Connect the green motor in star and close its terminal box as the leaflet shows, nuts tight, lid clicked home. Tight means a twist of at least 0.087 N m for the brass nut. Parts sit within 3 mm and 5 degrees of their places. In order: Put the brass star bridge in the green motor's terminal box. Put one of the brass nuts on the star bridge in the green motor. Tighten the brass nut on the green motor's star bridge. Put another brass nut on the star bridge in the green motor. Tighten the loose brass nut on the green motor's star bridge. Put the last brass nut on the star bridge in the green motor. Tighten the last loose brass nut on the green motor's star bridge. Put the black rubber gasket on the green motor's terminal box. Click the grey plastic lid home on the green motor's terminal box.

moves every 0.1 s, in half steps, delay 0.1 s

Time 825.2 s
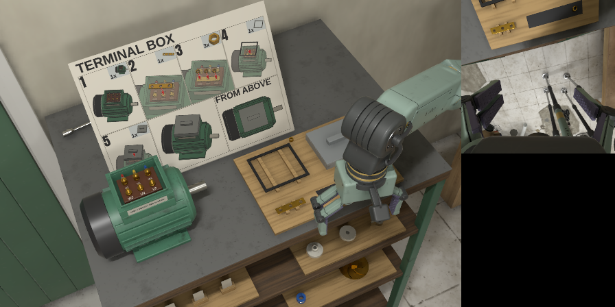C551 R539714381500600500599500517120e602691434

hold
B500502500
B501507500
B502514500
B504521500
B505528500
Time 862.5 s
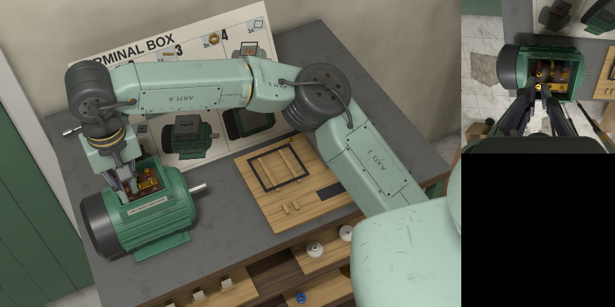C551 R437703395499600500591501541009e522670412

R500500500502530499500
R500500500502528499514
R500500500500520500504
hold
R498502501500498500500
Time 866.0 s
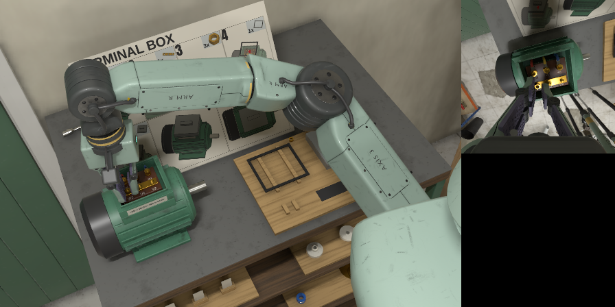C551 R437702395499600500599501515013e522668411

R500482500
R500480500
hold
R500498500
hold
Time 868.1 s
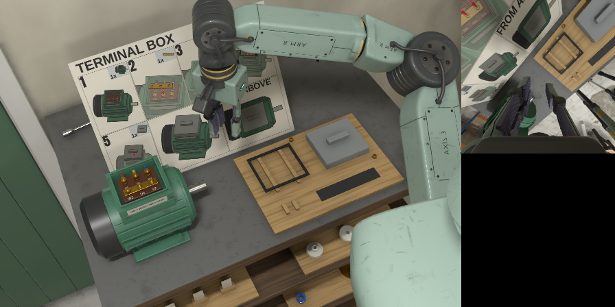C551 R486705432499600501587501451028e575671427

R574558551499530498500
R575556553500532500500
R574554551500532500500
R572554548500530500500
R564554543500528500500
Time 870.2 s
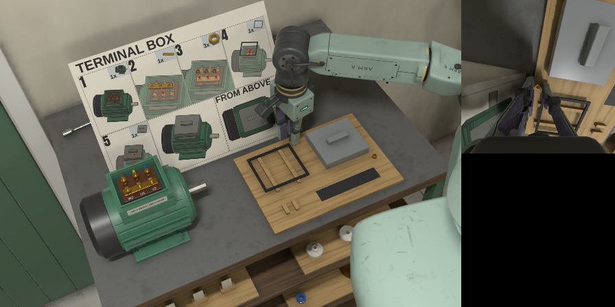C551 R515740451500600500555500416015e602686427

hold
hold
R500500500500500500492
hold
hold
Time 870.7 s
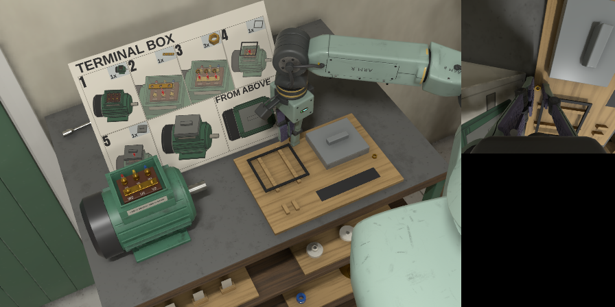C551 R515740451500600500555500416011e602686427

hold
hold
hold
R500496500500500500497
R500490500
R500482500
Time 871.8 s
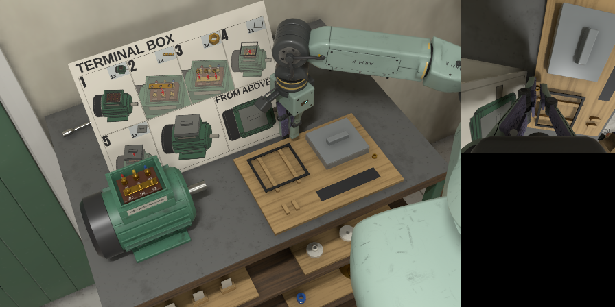C551 R515734451500600500555500416007e601683426

hold
hold
R496494498500496500500
R491486494500492500500
R482470488500484500500
R476458483500478500500
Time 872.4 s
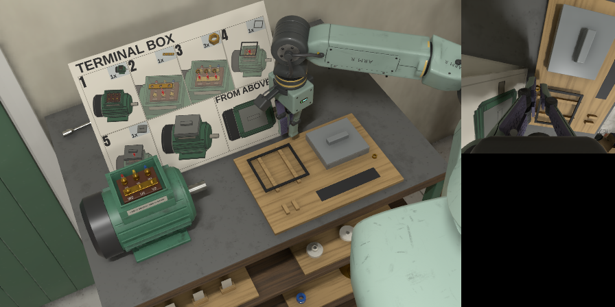C551 R514732451500600500558500419007e600682427

R464450476500472500500
R454450468500466500500
R445452462500464500500
R444456461500464500500
R441458460500464500500
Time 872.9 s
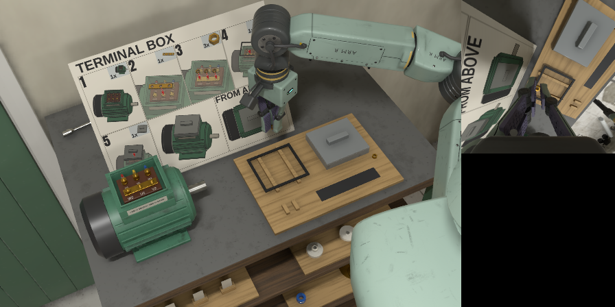C551 R502718443500600500579501439007e588677428

R441460460500466500500
R441460460500466500500
R441460460500464500500
R440458459500464500500
R440458459500464500500
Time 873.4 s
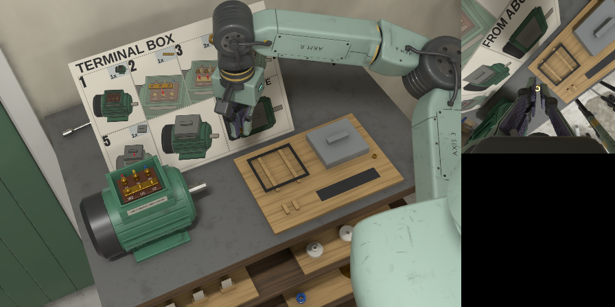C551 R486707432500600500595500469007e571673429

R441462460500466500500
R440466459500466500500
R441474456500464500500
R439482454501464502500
R439490454501466502500
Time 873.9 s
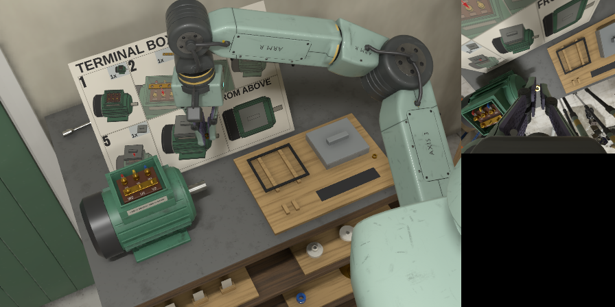C551 R470698420500600500600500502007e552670425

R438496453500466500500
R436502449500464500500
R435506448500464500500
R439508450501466502500
R444506454499470503500
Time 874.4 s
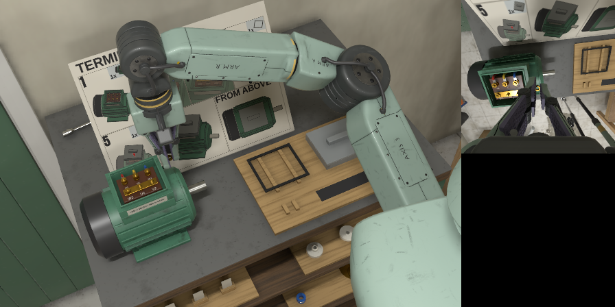C551 R453698407501600500594499534007e534671420

R454504461498474501500
R462506470500480500500
R478504481501486502500
R487502487501492502500
hold
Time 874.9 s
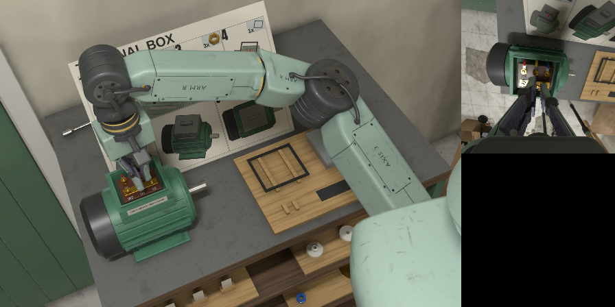C551 R443699398500600500586500552007e525672415

R497500499
R498500501498500501500
R500500500
hold
hold
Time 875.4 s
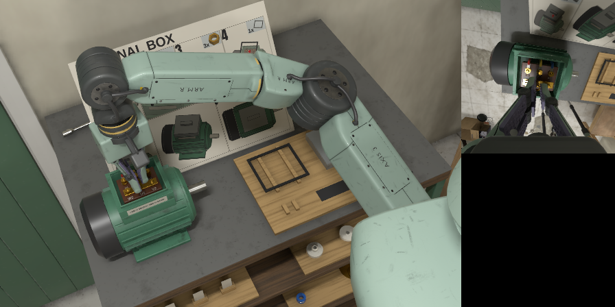C551 R442699398499600500585500552007e525672415

hold
R500504500502498499500
R500508500
R500510500
R500510500
R500508500
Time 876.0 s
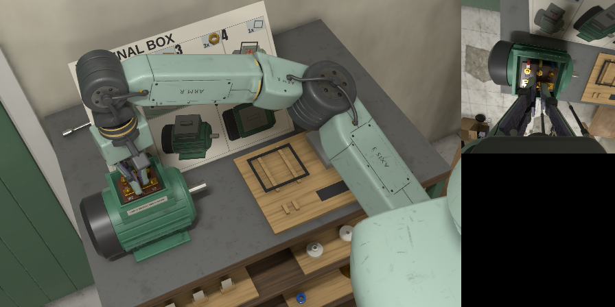C551 R442701398500600501585500553007e525673416

R500506500
R500506500
R502502499500502500500
R502500499500516500500
R502500499499528498500
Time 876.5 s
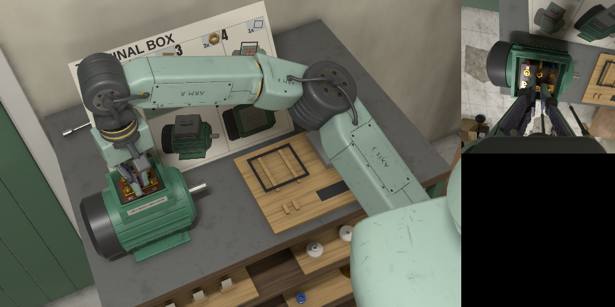C551 R442702398500600501586500551007e525673416

R502500499499522498500
R502500499500510500500
hold
hold
R499498498499500498506
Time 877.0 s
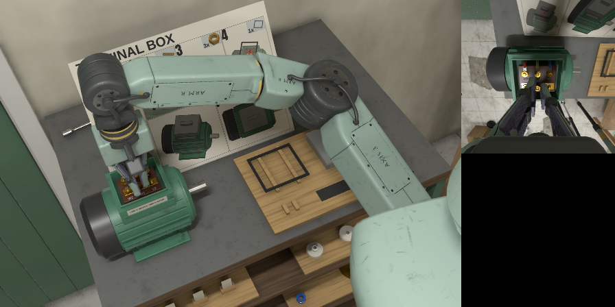C551 R442702398500600501592500539007e525672416

R499496498
R499492498
R500488500500500500540
R500490500500500500540
R499494498500500500539
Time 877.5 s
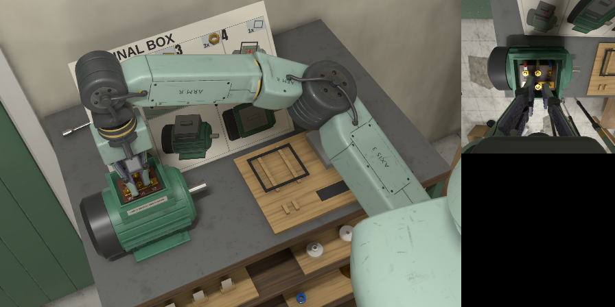C551 R442700398500600500592500540019e524671415

R497498492
R493500486
R490504482
R490504482
R492504481
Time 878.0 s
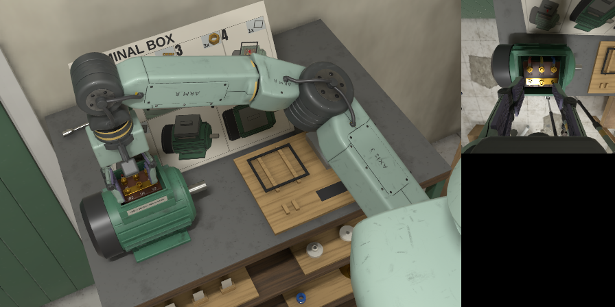C551 R441700395500600500592499540055e522671413

R492504481
R495508489
R498512497
R498510504
R492506506
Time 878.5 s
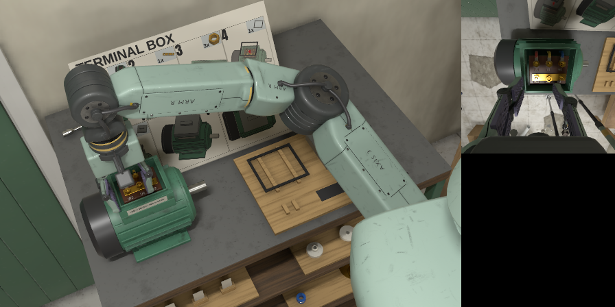C551 R439702392500600501592499539055e521672413

R473502499
R456500489
R467498484
R495498489
R527496501
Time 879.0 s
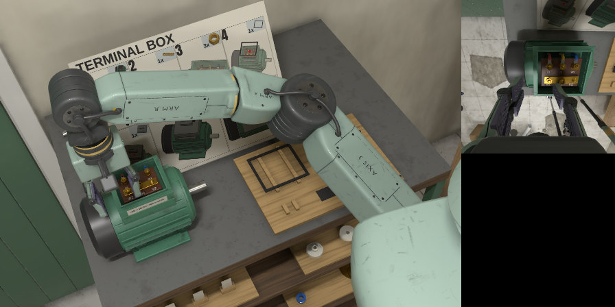C551 R433702390501600500592499539055e516672409

R542498515
R529500517
R502502511
R472504498
R456502489
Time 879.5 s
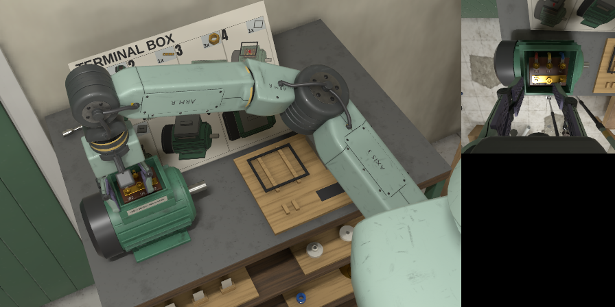C551 R437702392501600500592499540057e519672412

R468498485
R495498489
R527498501
R541498513
R529500517
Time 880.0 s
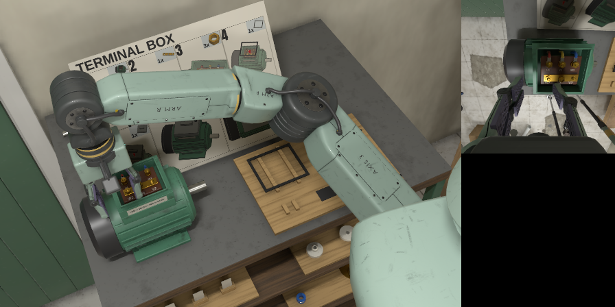C551 R437702391500600501592499539055e520672412

R504504512
R473504499
R456500489
R467498484
R493498490
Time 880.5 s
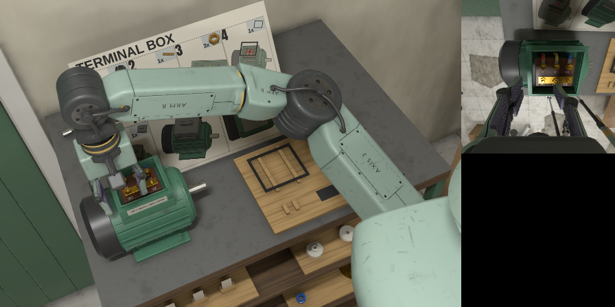C551 R434702391501600500592499539055e515673409

R527498501
R541496513
R527500515
R504504512
R473504499
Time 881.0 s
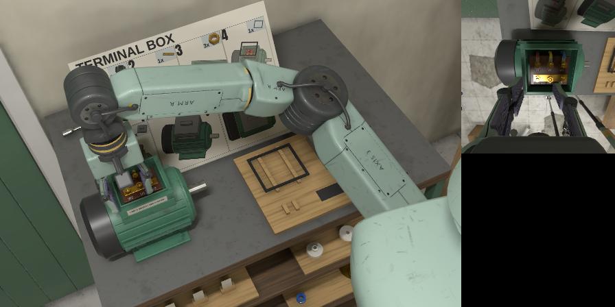C551 R439702392500600501592500539055e521672413

R456502489
R467498484
R493498490
R527496501
R542496512
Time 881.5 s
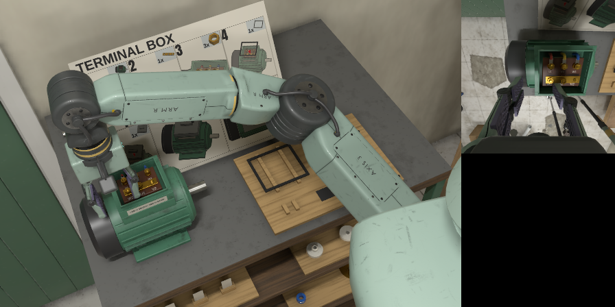C551 R434702390501600500592499539055e518672410

R530500511
R511500505
hold
hold
R498504504
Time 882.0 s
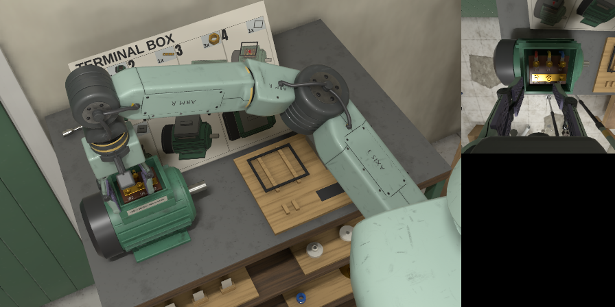C551 R439702392500600500592500539055e521672413

R490506507
R470504499
R456500489
R467498484
R493498490
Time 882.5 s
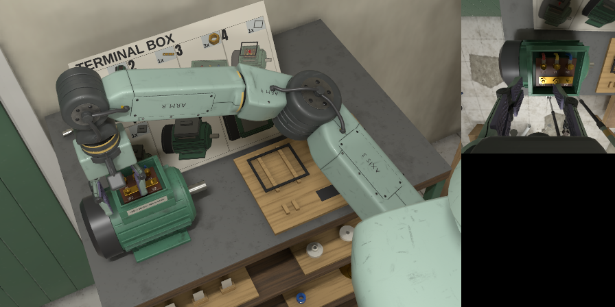C551 R433702391501600500592499539055e515673409

R527496501
R543496514
R529502517
R504504512
R472504498
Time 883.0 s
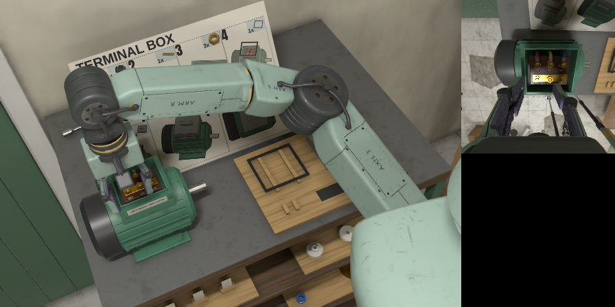C551 R439703393500600500592500540055e521672413

R456500489
R467498484
R493498490
R527498501
R542498512
